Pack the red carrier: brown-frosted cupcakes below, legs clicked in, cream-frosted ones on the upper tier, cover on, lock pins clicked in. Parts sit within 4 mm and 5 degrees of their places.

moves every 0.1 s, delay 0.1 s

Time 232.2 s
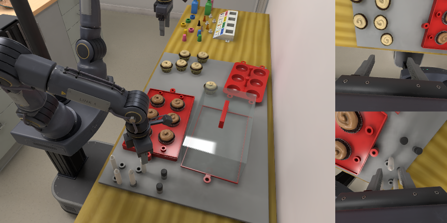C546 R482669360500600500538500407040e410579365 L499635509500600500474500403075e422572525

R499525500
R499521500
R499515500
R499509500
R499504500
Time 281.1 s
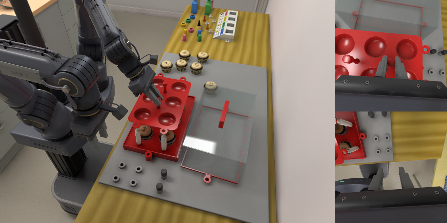C546 R456635350500600500474500403036e381572372 L496652408555582485473500404017e428571479

L500499502
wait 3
L499500501
L499502501
L499503501
L499504501501499501500
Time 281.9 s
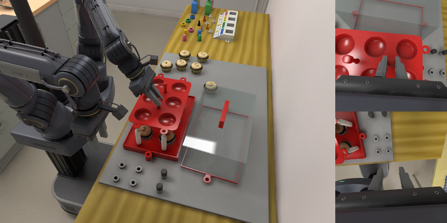C546 R456635350500600500474500403036e381572372 L496653408555582485474500404017e428571479

L499504501
L499504501500500500500
L499504502
L499504502
L499504501
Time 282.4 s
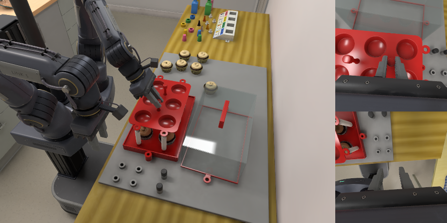C546 R456634350500600500474500403036e381572372 L496655408555582485474500403017e428571478

L499505501
L499505501
L499504501
L499503501
L499504502
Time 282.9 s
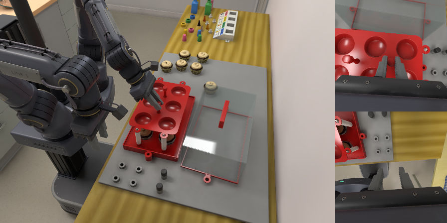C546 R456635350500600500474500403036e381572372 L496658408555582485474500403017e429572476

L499503502
hold
hold
L499499501500500500523
hold
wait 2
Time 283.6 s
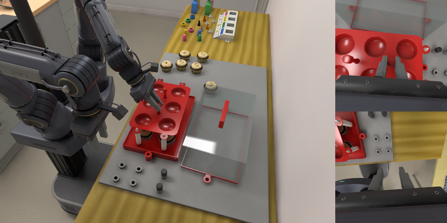C546 R456635350500600500474500403036e381572372 L496659408555582485474500403022e429572476

hold
hold
L499498501
L499493501
L500486502
L502474504
